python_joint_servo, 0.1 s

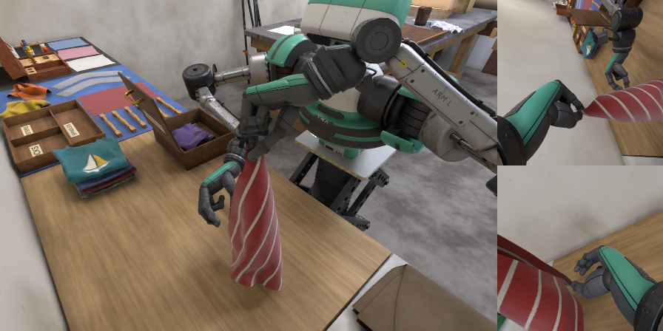R joints 88 42 -93 124 10 -59 155, 525 47 169, 38 81 -45, 90 -43 -1, 18, tips 15 30 125, 23 63 125, 6 63 125, -10 40 66, -21 39 60. L joints 108 54 -62 109 95 -74 -32, 509 124 378, 56 9 -82, -16 99 0, 0, tips 7 -45 122, 17 -49 124, 6 -45 63, -10 -43 56, -22 -42 51. Torso joints 225. Base. Camera 749 384 641, -51 -59 -63, -75 66 0
right.servo_j([1.528, 0.725, -1.628, 2.161, 0.177, -1.029, 2.711])
right.gripper.move(0.018)
right.move_thumb(0.015, 0.030, 0.125)
right.move_index(0.023, 0.063, 0.125)
right.move_middle(0.006, 0.063, 0.125)
right.move_ring(-0.010, 0.040, 0.066)
right.move_little(-0.021, 0.039, 0.060)
left.servo_j([1.881, 0.938, -1.074, 1.903, 1.652, -1.297, -0.567])
left.gripper.move(0.000)
left.move_thumb(0.007, -0.045, 0.122)
left.move_index(0.017, -0.049, 0.124)
left.move_middle(0.006, -0.045, 0.063)
left.move_ring(-0.010, -0.043, 0.056)
left.move_little(-0.022, -0.042, 0.051)
torso.move(0.225)
base.move(0.000, 0.000, 0.000)

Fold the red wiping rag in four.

right.move_thumb(0.015, 0.030, 0.124)
right.move_index(0.024, 0.063, 0.126)
right.move_ring(-0.010, 0.040, 0.067)
right.move_little(-0.022, 0.039, 0.060)
left.move_thumb(0.016, -0.053, 0.120)
left.move_index(0.018, -0.041, 0.121)
left.move_middle(0.006, -0.044, 0.063)
left.move_little(-0.021, -0.041, 0.052)
